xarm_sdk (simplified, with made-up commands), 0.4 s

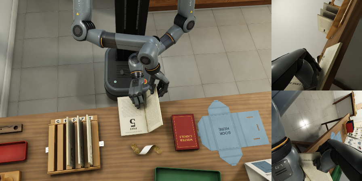R 557 81 966, 53 -25 -81, -14 92 -37, 0, tips 18 42 121, 25 58 124, 6 58 124, -14 58 121. L 594 16 879, 64 31 -71, -77 30 -56, 0, tips 23 -44 80, 23 -47 124, 6 -44 75, -13 -40 67. Base. Camera 1006 -71 1975, -41 6 -91, 3 100 5
right.set_servo_cartesian([557.3, 80.7, 966.0, -155.4, 26.6, -159.6])
right.set_gripper_position(0)
right.move_thumb(17.7, 41.7, 121.2)
right.move_index(24.5, 58.4, 124.0)
right.move_middle(5.6, 58.1, 123.8)
right.move_ring(-13.6, 58.0, 120.5)
left.set_servo_cartesian([594.5, 15.6, 879.5, -141.5, 25.3, -92.5])
left.set_gripper_position(0)
left.move_thumb(23.1, -43.8, 80.5)
left.move_index(23.5, -47.3, 123.9)
left.move_middle(5.6, -43.9, 75.0)
left.move_ring(-13.1, -40.4, 67.0)
base.move(0.0, 0.0, 0.0)

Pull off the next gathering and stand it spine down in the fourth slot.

right.set_servo_cartesian([559.9, 81.6, 968.2, -155.2, 27.1, -159.0])
right.move_thumb(21.7, 70.6, 106.3)
right.move_index(22.5, 38.3, 115.0)
right.move_middle(5.6, 48.0, 119.8)
right.move_ring(-13.7, 57.0, 120.1)
left.set_servo_cartesian([590.1, 17.9, 861.0, -141.8, 25.1, -93.1])
left.move_thumb(23.2, -43.7, 79.9)
left.move_index(23.5, -46.6, 124.0)
left.move_middle(5.6, -43.6, 75.1)
left.move_ring(-13.1, -40.0, 67.3)
